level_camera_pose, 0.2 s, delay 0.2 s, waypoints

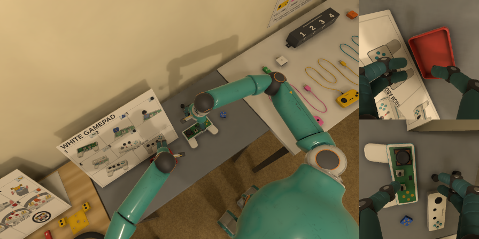R -16 913 371, -18 98 12, -54 -20 82, 62, tips 0 -40 145, 12 39 147, -12 39 146. L -154 927 211, -18 93 31, 13 34 -93, 35, tips 0 27 129, 12 -25 130, -12 -25 130. Base. Camera 995, -8 92 38, 100 9 0
R496728343482598512446480582062t500500500i500500500m500500500 L461732303482593531513534407035t500500500i500500500m500500500 B500500500

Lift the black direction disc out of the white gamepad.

R490732332496600505445493583062 L461731303482593531513534407035t500499500m500500501
